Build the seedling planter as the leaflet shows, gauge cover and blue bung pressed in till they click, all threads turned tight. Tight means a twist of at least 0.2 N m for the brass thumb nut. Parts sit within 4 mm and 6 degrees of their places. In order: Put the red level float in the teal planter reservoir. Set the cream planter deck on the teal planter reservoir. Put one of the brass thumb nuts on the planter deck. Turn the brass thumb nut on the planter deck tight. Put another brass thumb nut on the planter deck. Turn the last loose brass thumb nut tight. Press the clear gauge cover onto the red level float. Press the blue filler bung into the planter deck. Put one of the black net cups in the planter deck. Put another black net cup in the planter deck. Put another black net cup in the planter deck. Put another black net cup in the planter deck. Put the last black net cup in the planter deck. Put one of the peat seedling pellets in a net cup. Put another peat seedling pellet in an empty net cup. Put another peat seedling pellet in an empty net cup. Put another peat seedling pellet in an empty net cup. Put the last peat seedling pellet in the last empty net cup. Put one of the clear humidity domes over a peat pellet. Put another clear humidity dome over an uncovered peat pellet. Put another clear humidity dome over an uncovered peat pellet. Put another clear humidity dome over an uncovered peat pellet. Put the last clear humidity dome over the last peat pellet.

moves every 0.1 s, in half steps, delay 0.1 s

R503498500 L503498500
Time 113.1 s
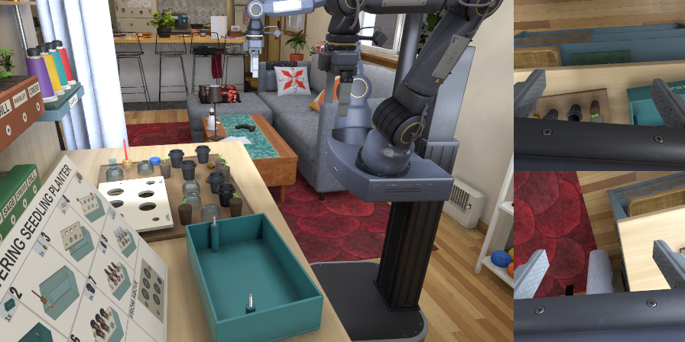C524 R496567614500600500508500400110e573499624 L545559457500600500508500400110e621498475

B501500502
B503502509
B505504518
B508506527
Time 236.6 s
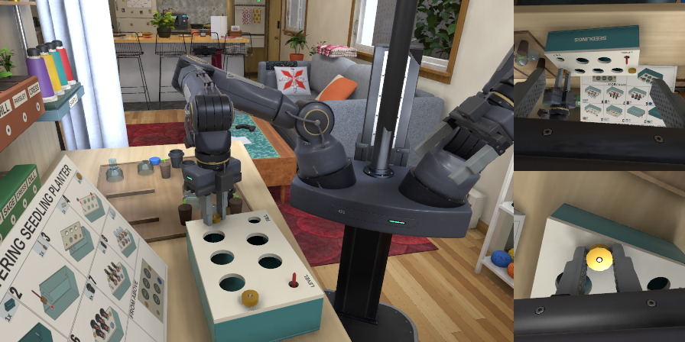C524 R478610414500600500578500562025e458548489 L577568394432573494509500400110e661497456

R504500499499610498500
R503500497499612498500
R503500497499614498500
R503500497499610498500e511478501
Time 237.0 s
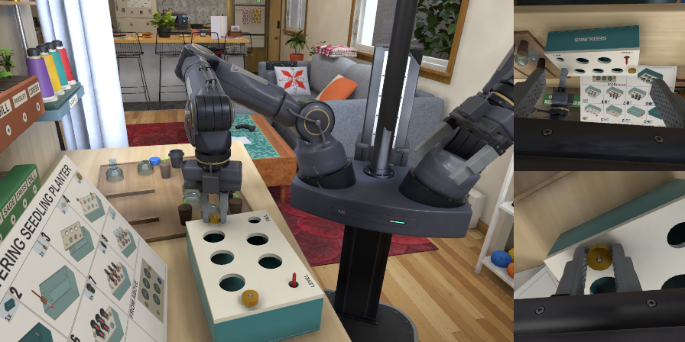C524 R479610414500600500597500477025e461540489 L577568394432573494509500400110e661497456

R502500499499608498500
R502500499497610500500
R502500499497614500500
R502500499497612500500
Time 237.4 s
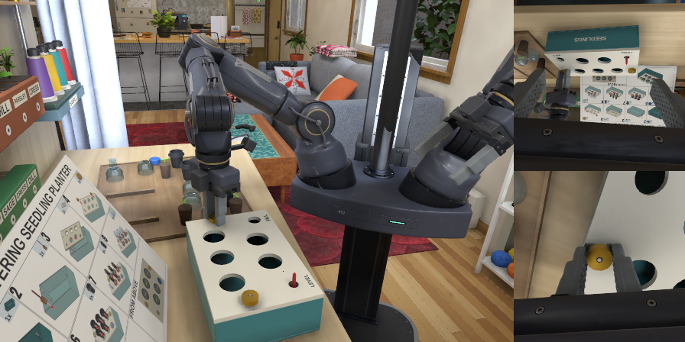C524 R479610414500600500562500421025e464536489 L577568394432573494509500400110e661498456

R502500499499612498500
R502500499499606498500e504492502
R502500499497588500500
R502500499497568500500
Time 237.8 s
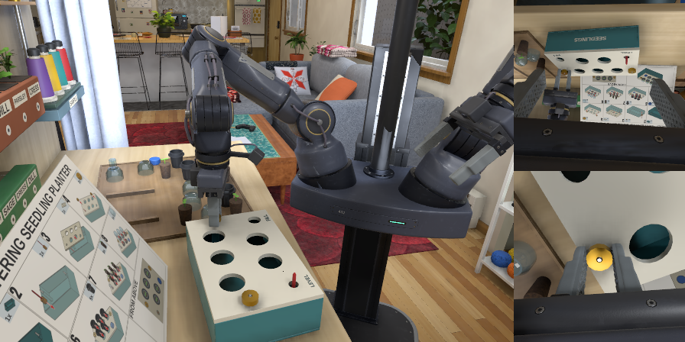C524 R479610413500600500489500401025e467531488 L577568394432573494509500400110e661498456

R502500499497556500500e500498503
R500500500497554500500e491512505
R500500500497552500500
R500500500498552501500
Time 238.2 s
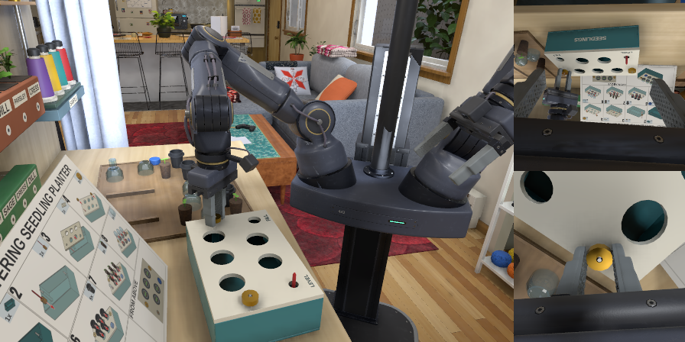C524 R479610413500600499447500415025e466531488 L577568394432573494509500400110e661497456

R500500500498556501500
R501500502498552501500
R501498502500534500500
R501498502500516500500
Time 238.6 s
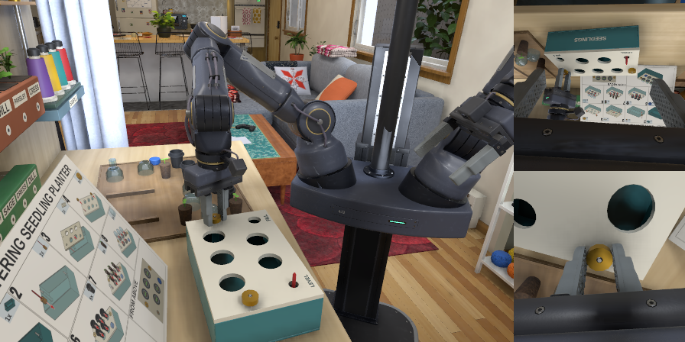C524 R479610413500600499423499437026e468528488 L577568393432573494509500400110e661497456

hold
hold
R501498502500502500511
hold
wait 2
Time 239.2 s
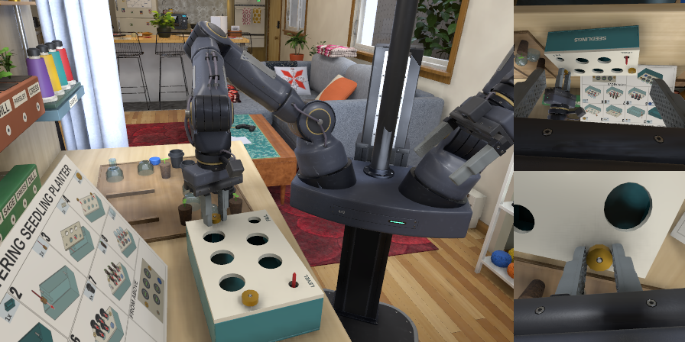C524 R479610413500600499422500438026e468528488 L577568394432573494509500400110e661497456

hold
hold
R500494503
R495468507
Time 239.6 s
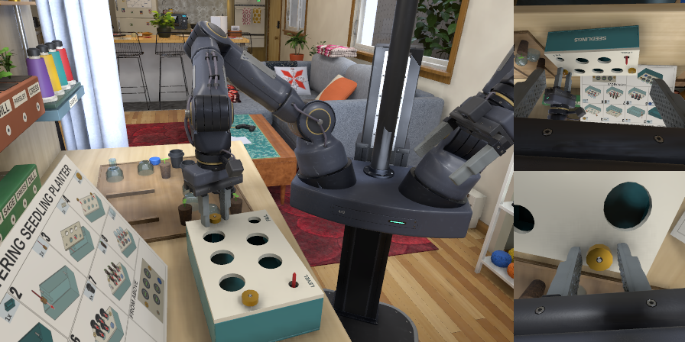C524 R479610413500600499421500438037e468528488 L577568394432573494509500400110e661497456

R484442519
R458450552498496501500
R430476584500492500500
R411496602500490500500
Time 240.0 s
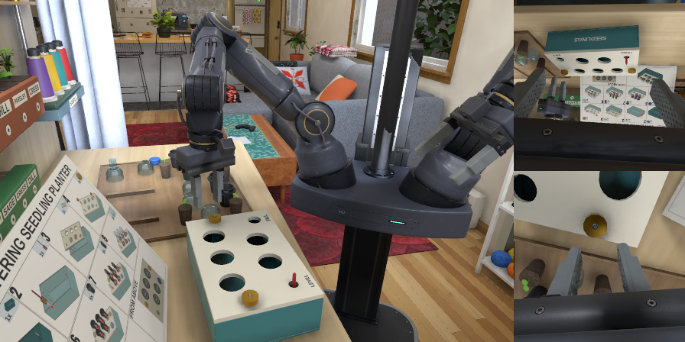C524 R470602423500600499423499436037e472522499 L577568394432573494509500400110e661497456

R408506605500490500500e516498584
R411510602500490500500
R411510602500490500500
R410510604501490502500
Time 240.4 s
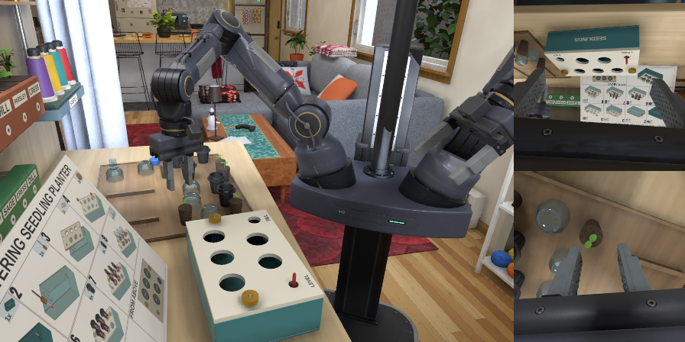C524 R451603444500600498428499431037e476523515 L577568394432573494509500400110e661497456

R410510604501490502500
R410508604503490500500
R410508604503490500500
R410510604501490502500
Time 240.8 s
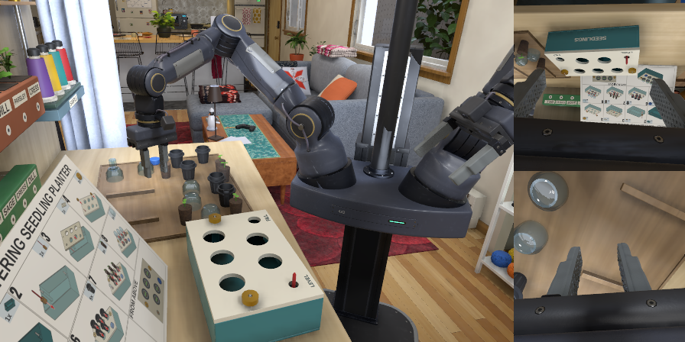C524 R431605465500600499433500426037e477527526 L577568394432573494509500400110e661497456

R410510604500490500500
R411508602501492502500
R410508604501492502500
R410508604501490502500
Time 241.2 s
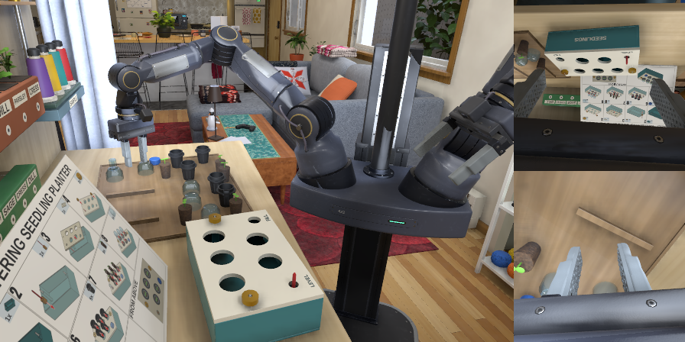C524 R414607483500600499437500422037e475533531 L577568394432573494509500400110e661497456

R410510601501490502500
R410510601501490502500
R413508598501490502500
R428506582501492502500
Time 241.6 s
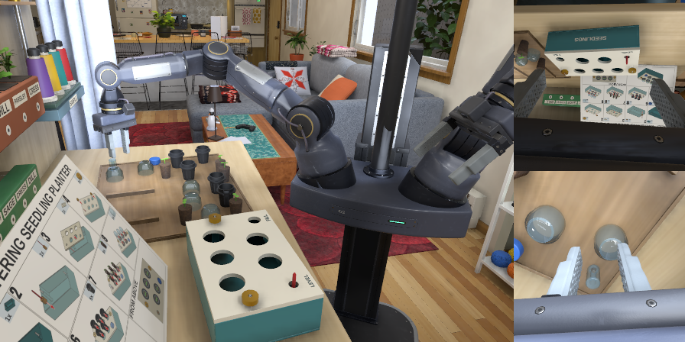C524 R395610504501600499443500418037e469544532 L577568394432573494509500400110e661497456

R447504558501494502500
R469500532
hold
hold
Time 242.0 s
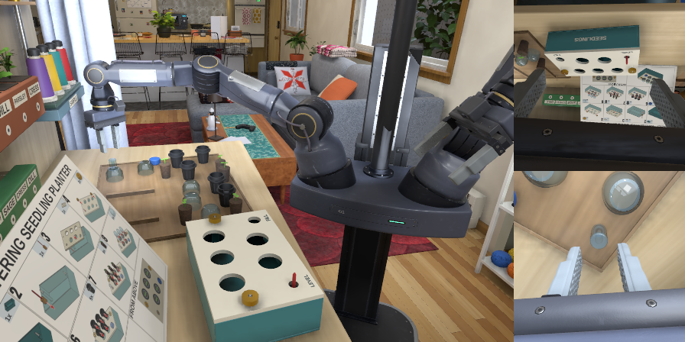C524 R385611515500600500446500416037e463553527 L577568394432573494509500400110e661497456

hold
hold
hold
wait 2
R504520499
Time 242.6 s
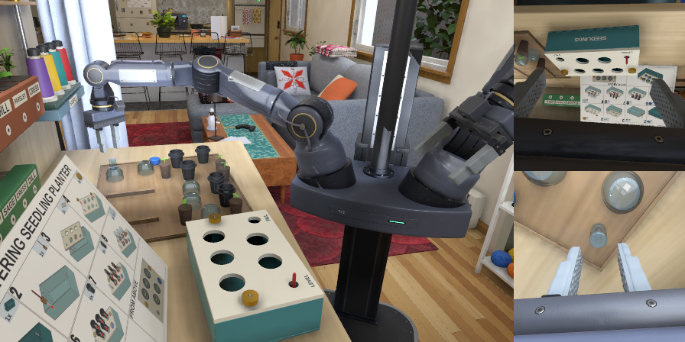C524 R385611515500600500446500416037e463553527 L577568394432573494509500400110e661497456

R504542502
R504554502
R501548502
R503538500
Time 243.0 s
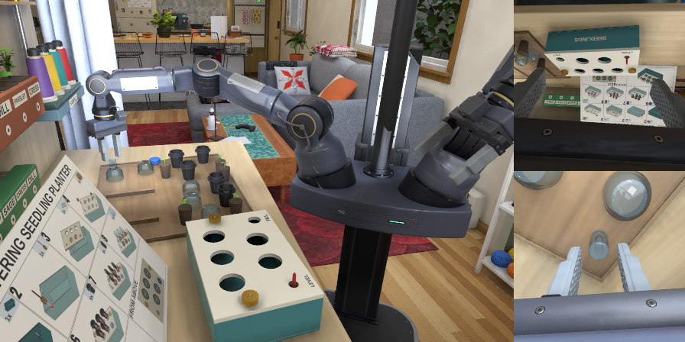C524 R385619515500600500446500416037e463556528 L577568394432573494509500400110e661497456

R503528500
R503514500
hold
hold
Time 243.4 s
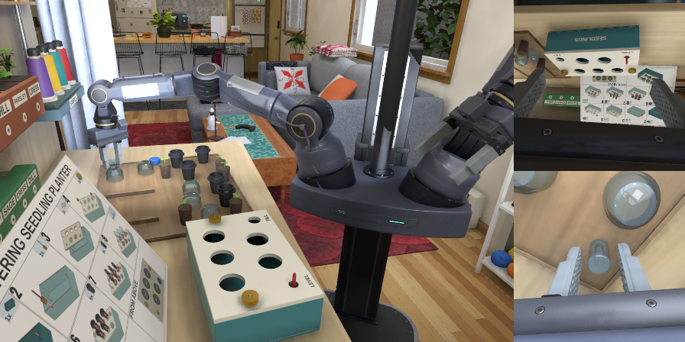C524 R386624515500600500446500416037e462559529 L577568394432573494509500400110e661497456

R503498500500500500463
hold
hold
hold
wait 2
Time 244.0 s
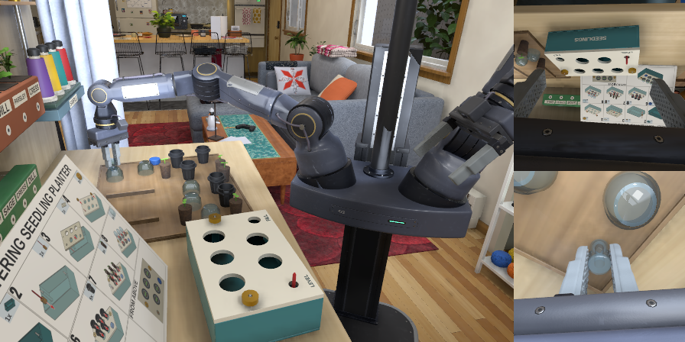C524 R386625515500600500445500416021e462559529 L577568394432573494509500400110e661497456

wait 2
R501466502
R501432502
R502402499
R503394500
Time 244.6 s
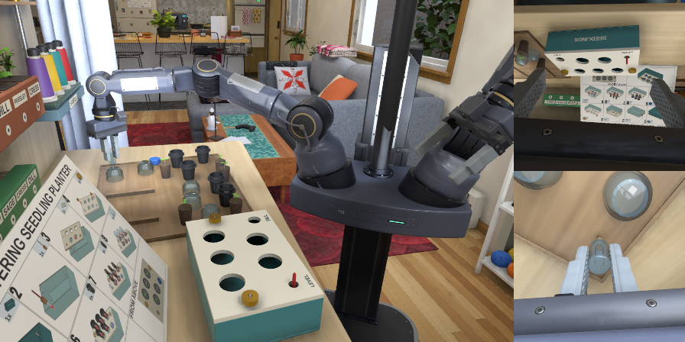C524 R385613515500600500446500416021e463554528 L577568394432573494509500400110e661497456

R503390500
R503392500
R503406500
R503426500
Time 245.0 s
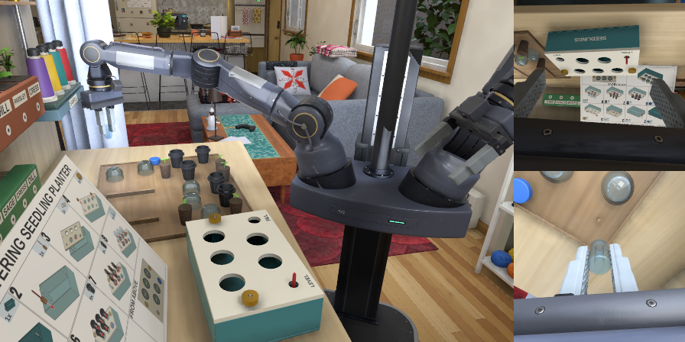C524 R386592515500600500446500416021e462547521 L577568394432573494509500400110e661497456

R503458500
R503484500
hold
hold
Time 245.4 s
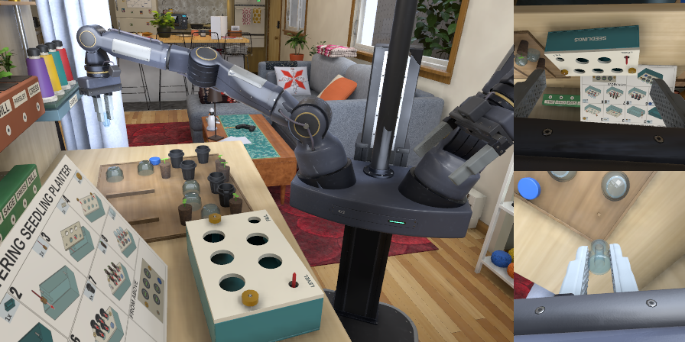C524 R386587515500600500446500416021e462546517 L577568394432573494509500400110e661497456

hold
hold
R503498503
hold
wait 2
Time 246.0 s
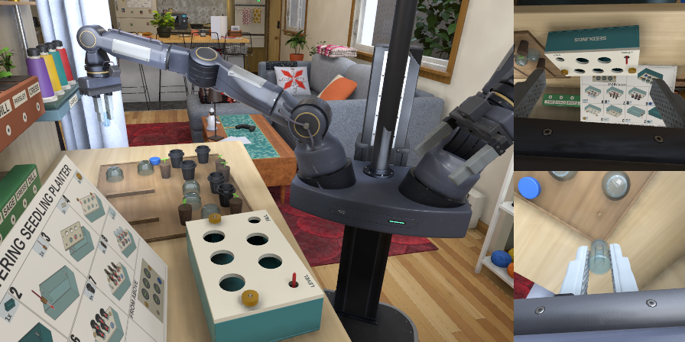C524 R385587515500600500445500416021e462546517 L577568394432573494509500400110e661497456

R524498488500492500500
R543498474500484500500
R564494464498480501500
R582496451497474500500
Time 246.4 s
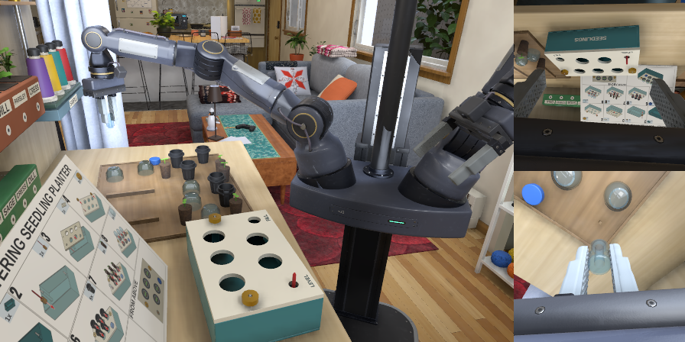C524 R393587511500600500453500412021e469539527 L577568394432573494509500400110e661497456

R595496442499468498500
R604496434499464498500
R610496429500462500500
R616496427500460500500
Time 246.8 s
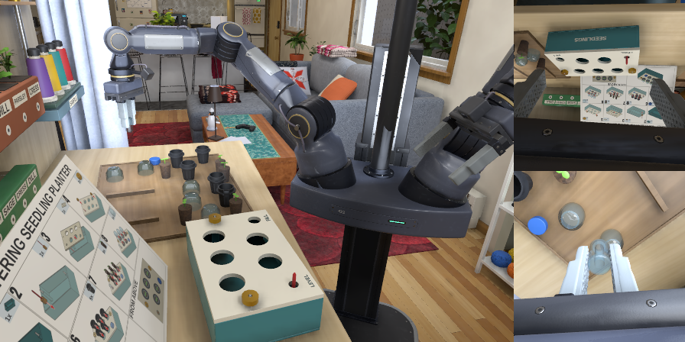C524 R410587500500600500473500404021e479530534 L577568394432574494509500400110e661497456

R616496427499460498500
R613496429499460498500e546466508
R615496428499460498500e541474507
R613496429499460498500e532480504
